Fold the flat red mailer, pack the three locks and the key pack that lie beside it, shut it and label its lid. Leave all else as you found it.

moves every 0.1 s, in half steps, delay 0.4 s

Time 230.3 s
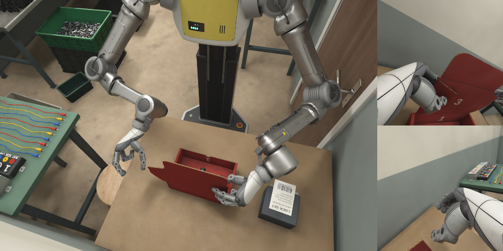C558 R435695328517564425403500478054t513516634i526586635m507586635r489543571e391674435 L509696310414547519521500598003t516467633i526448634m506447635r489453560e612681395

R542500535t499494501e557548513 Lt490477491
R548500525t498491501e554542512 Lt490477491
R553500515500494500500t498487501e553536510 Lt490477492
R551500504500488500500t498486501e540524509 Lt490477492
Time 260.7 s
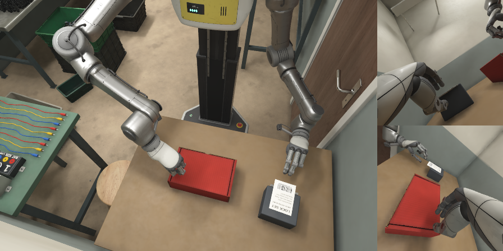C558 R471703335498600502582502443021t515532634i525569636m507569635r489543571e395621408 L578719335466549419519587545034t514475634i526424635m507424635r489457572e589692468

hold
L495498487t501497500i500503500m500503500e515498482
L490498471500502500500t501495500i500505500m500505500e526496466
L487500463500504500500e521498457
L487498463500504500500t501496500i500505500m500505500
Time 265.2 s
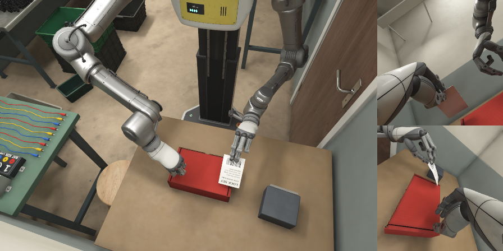C558 R471704335498600502582502443021t515532634i525569636m507569635r489543571e395622408 L523694339469547417517588544000t517458633i525445635m506445635r489453560e601689459

L474522506t497492497e495502475
L491516505t497492497e502500485
L500504504t497492497e502500492
Lt497492497e500500496
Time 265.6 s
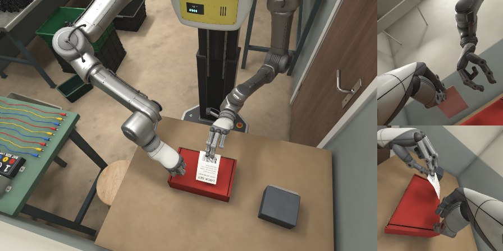C558 R471703335498600502582502443021t515532634i525569636m507569635r489543571e395622408 L502693342471546416516589543000t517457634i525445635m507445635r489453560e586693458

Lt497492497
Lt496492497
Lt496492497
Lt496492497
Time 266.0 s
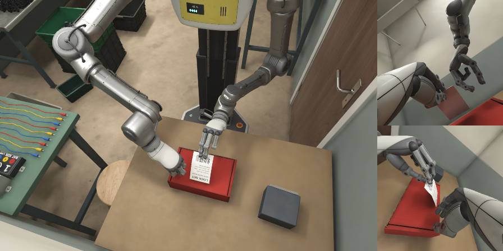C558 R471704334498600502582502443021t515532634i525569636m507569635r489543571e395622408 L499696343471546416515589543000t517457633i525445635m507445635r489453560e585694455

L503498501498498501500t496492497
Lt496492497i499504498
L501500502500500500500t496492497
Lt496492497
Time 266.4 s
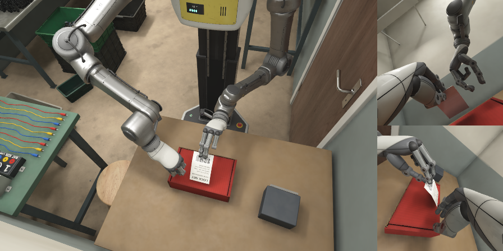C558 R471704335498600502582502443021t515532634i525569636m507569635r489543571e395622408 L499696343471546416515589543000t517458633i525445635m507445635r489453560e585694455

L501498502t496492497i499504499
R513502502 L501508506t496492498e507500489
R535506500 L503524510t495492498e514498485
R558514496 L504536511500498500500t495492497e508498490
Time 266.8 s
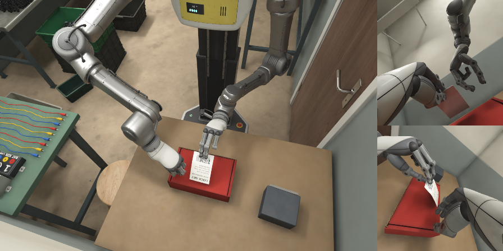C558 R471704335498600502582502443021t515532634i525569636m507569635r489543571e395622408 L499696343471545416515589543000t517457633i525445635m507445635r489453560e584694456

R575522493 L505542513t495491497i499505498m500504498e498500501
R574524491 L504544514500498500500t495491497m500505498e494502506
R561522494 L503538512t495491497
R537514496 L502530511t495491497
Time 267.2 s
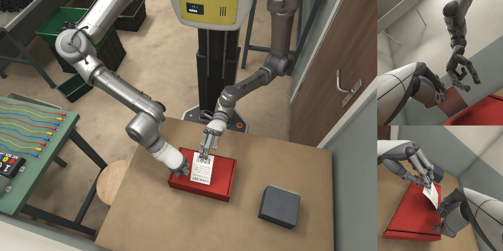C558 R476705334498600502582502442021t515532634i525569636m507569635r489543571e397623407 L499700344472546416515589543000t517457634i526445636m507445635r489453560e586694455

R514506501 L501526509t495491497m499504498
L500520507t495491497
L500508504t495491497
Lt495491497
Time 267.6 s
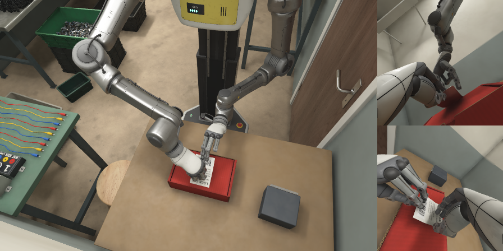C558 R490710332498600502582503443021t515532634i525569636m507569635r489543571e409629402 L500709346472545415514589543000t517458634i526445635m507445635r489453560e586694456

Lt495491497
Lt495491497
R499504503 Lt498495499i499502500m500502499
R499518503 Lt500501500i500501500m500501500
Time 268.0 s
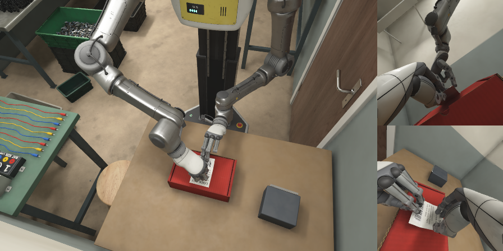C558 R491711332498600502582502443021t515532634i525569636m507569635r489543571e410630401 L500712347473545415514589543000t517458634i526445635m507445635r489453560e586694455

R501526502 L501496502i500499500m500499500
R501524502 Li501497501
R502522503 Lt500501500i500497500m500498500
R500520504 L501496502m500498500
R499522505i501502500 Lt499505500i500494500m500495500
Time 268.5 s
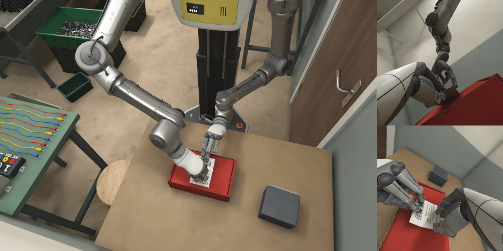C558 R491713332498600502582502442021t515532634i525569636m507569635r489543571e411631402 L500712347473546415514589543000t517458634i526445636m507445636r489453560e586694455

Ri501503501 Lt499509499i500487501m500489500r500502505
Ri501506501m500502501 L499496503t499509499i500490500
Rm500503502 Lt499508499i500495499r500501506
Ri501506502 L501498502i500500499r500501506
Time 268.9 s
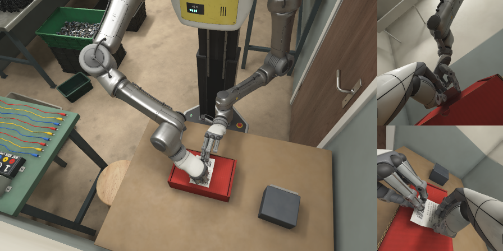C558 R492716331499600501582501443020t515531635i525567635m507569635r489543571e412634402 L500712347473546415514589543002t517461634i526443636m507443636r489453560e586694455

Ri501506502m500504502 L503498505r500501505
L502498508r500501504
Ri501507502m500505503 L504500511t500499500r500501502
Rm500506503 L504500514
